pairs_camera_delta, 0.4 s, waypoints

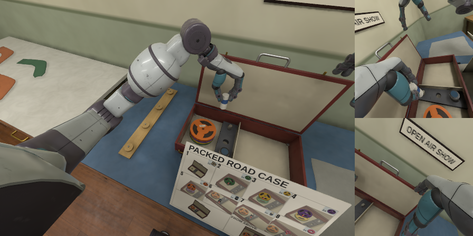R 462 -92 375, 0 62 79, 39 -72 57, 119, tips 21 -14 152, 30 130 154, 6 130 155. L 189 -84 553, 9 73 68, -99 15 -2, 16, tips 22 -39 153, 30 -77 154, 6 -74 154. Base. Head 23 52. Camera 654, 0 -62 -79

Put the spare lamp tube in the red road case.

R: position x=+0 y=+0 z=+0 | L: position x=+33 y=+93 z=+39 rotation rx=-0.9 ry=-0.7 rz=-2.1 grip=-15 thumb thumb_x=+4 thumb_y=-28 thumb_z=-10 index index_x=-1 index_y=+21 index_z=-8 middle middle_x=+0 middle_y=+9 middle_z=-4 | base forward=+0 left=+0 turn_left=+0.0
